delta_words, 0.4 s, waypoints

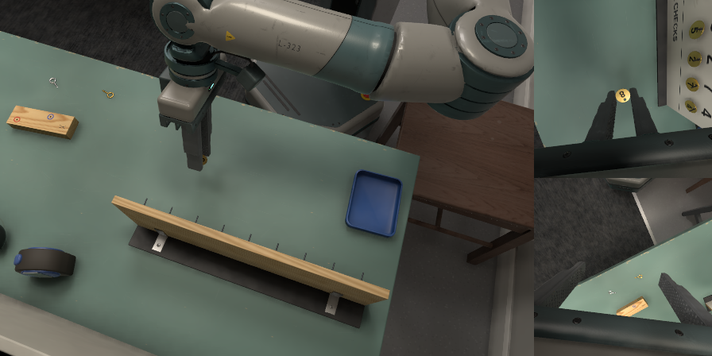R -287 399 548, 0 100 0, 58 0 -82, 128. L -111 557 274, -10 96 -26, -28 -28 -92, 24. Camera 620, 1 92 39, 100 -1 0

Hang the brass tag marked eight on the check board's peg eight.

R right 0 L right 70 up 22 near 41 tipnear 13 ccw 25 tipleft 17 close 2
